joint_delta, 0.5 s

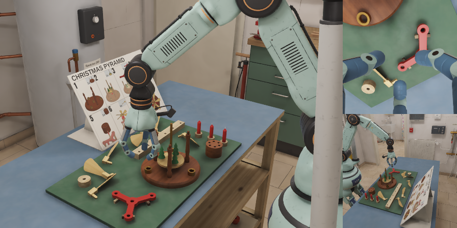R joints -22 20 106 -4 47 -89, 425 175 157, 1 0 -100, -41 91 0, 42, tips 0 -29 146, 25 15 147, -25 15 146. Torso joints 274. Base. Camera -161 903 738, 50 -75 -44, -83 -56 2

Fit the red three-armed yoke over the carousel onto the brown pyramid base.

R425597493475413536501t500499500i500500500m500500500 B500500500
